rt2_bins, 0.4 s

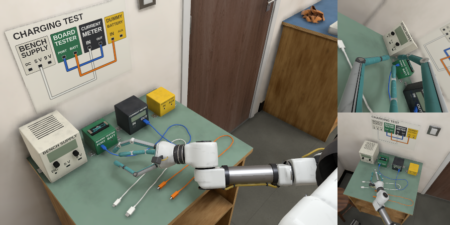R 618 6 881, 77 59 -27, 64 -65 41, 30, tips 0 -21 200, 18 11 200, -19 11 199. Camera 13 280 1593, 60 -49 -64, -64 -77 -1

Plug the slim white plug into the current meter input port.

0 110 130 127 125 119 185 211 128 128 128 128 128 128 128 128 128
